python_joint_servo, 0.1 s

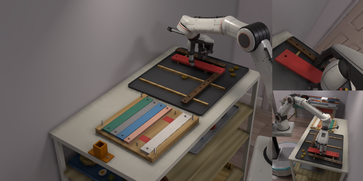R joints 36 37 73 -61 74 67, 562 -516 52, 0 -2 -100, -29 -96 2, 65, tips 21 23 177, 34 110 178, 8 110 178, -14 57 94, -30 55 85. Torso joints 379. Base. Camera 121 1349 1132, 33 -77 -55, -93 -37 -4
arm.servo_j([0.628, 0.638, 1.268, -1.071, 1.300, 1.169])
arm.gripper.move(0.065)
arm.move_thumb(0.021, 0.023, 0.177)
arm.move_index(0.034, 0.110, 0.178)
arm.move_middle(0.008, 0.110, 0.178)
arm.move_ring(-0.014, 0.057, 0.094)
arm.move_little(-0.030, 0.055, 0.085)
torso.move(0.379)
base.move(0.000, 0.000, 0.000)

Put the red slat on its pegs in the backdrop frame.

arm.servo_j([0.629, 0.645, 1.286, -1.069, 1.270, 1.190])
arm.move_little(-0.030, 0.055, 0.084)
